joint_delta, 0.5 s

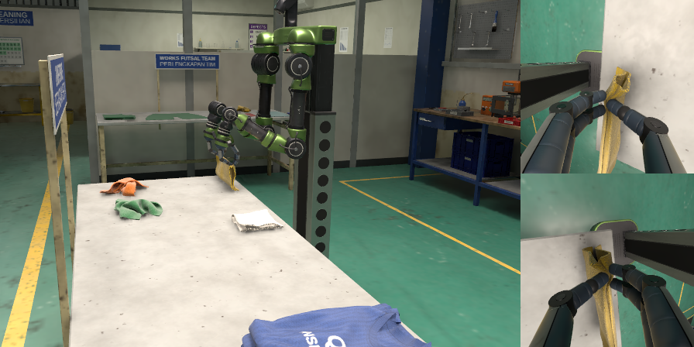R joints -21 -4 127 -8 -105 -161, 367 -107 930, -35 1 -94, -94 2 35, 0, tips 0 -7 144, 12 10 147, -12 10 146. L joints -17 -5 128 -6 -104 -166, 369 128 930, -35 1 -94, 94 -1 -35, 0, tips 0 8 143, 12 -9 146, -12 -8 146. Torso joints 646. Base. Camera 1016 2356 1441, -32 -92 -23, -94 33 1

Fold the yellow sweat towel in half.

R538577357533497477500t500524486i500479490m500480490 L532581353530491482500t500478488i500520490m500521489 B500500500
